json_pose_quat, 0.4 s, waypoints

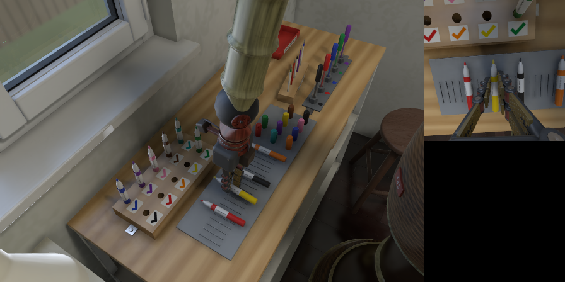R 569 13 43, 7 -3 -100, -37 -93 0, 14. Camera 463 476 755, 19 -63 -76, -97 -23 -6
{"arm": {"position": [0.569, 0.013, 0.043], "rotation": [0.010, 0.981, -0.189, 0.040], "gripper": 0.014}}

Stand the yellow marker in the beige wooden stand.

{"arm": {"position": [0.572, 0.014, 0.057], "rotation": [0.021, 0.976, -0.202, 0.078], "gripper": 0.000}}
